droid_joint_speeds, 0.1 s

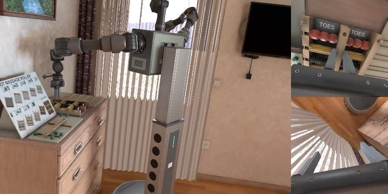R joints -12 132 2 133 -52 20 146, 344 -451 347, 0 0 -100, 0 100 0, 110. L joints 77 48 -97 78 -72 -5 -26, 538 423 85, 0 0 -100, 56 -83 0, 19. Torso joints 893. Base. Camera -1060 1475 601, 60 -76 -24, -76 -64 11

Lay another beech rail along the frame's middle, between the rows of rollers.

[0.00, 0.00, 0.00, 0.00, 0.00, 0.00, 0.00, 0.00, -0.02, 0.01, -0.01, 0.05, 0.04, -0.08, 0.02, 1.00, 0.000, 0.000, 0.000, 0.00]
